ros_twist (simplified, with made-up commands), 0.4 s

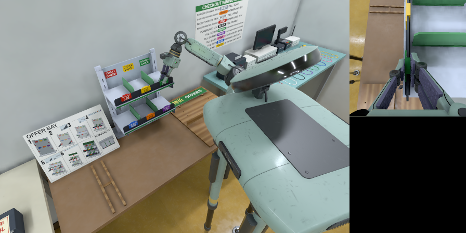R 678 225 390, -17 50 -85, 94 34 2, 10. Base. Camera -297 410 983, 73 -18 -66, -28 -96 -5

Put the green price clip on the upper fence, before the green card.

twist: {linear: {x: -0.001, y: 0.000, z: 0.002}, angular: {x: 0.00, y: 0.02, z: 0.00}}
gripper: {position: 0.026}
cmd_vel: {linear: {x: 0.000, y: 0.000}, angular: {z: 0.000}}
